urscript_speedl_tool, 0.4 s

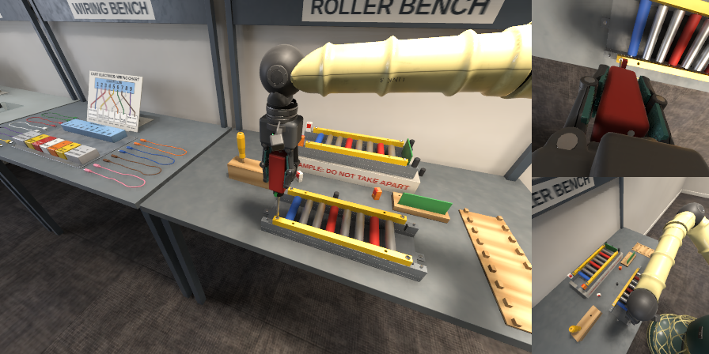R 34 316 428, 1 100 -1, 90 -1 -45, 42. Base. Camera 541, 0 61 80, 100 0 0

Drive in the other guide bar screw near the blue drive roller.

speedl(in_tool([0.000, 0.000, 0.005, 0.00, 0.00, 0.00]), a=5)
rq_move(183)
set_base([0.000, 0.000, 0.000])
